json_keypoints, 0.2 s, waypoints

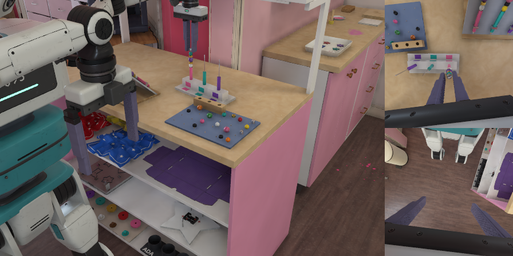R 371 37 235, 0 0 -100, 0 100 0, 128. L 77 780 180, 0 0 -100, -100 3 0, 21. Base. Camera 853 -380 665, -47 71 -52, 84 55 -1
{"right": {"points": [370.6, 36.8, 355.5, 370.6, -37.2, 235.5, 370.6, 110.8, 235.5]}, "left": {"points": [77.2, 780.2, 300.4, 56.5, 780.6, 180.5, 97.0, 779.5, 180.3]}, "base": [0.0, 0.0, 0.000]}

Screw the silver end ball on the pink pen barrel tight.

{"right": {"points": [370.6, 36.7, 355.3, 370.6, -37.3, 235.3, 370.7, 110.7, 235.3]}, "left": {"points": [76.0, 779.6, 300.4, 57.0, 772.6, 180.4, 94.5, 788.0, 180.4]}}
